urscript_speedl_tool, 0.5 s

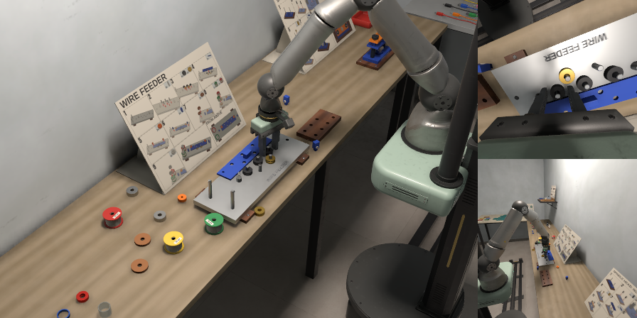R 88 1153 1475, 0 100 0, -76 0 -65, 40. Base. Camera 1201, 0 63 78, 100 0 0

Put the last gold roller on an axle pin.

speedl(in_tool([0.097, 0.108, -0.065, 0.00, 0.00, -0.32]), a=5)
rq_move(148)
set_base([0.000, 0.000, 0.000])
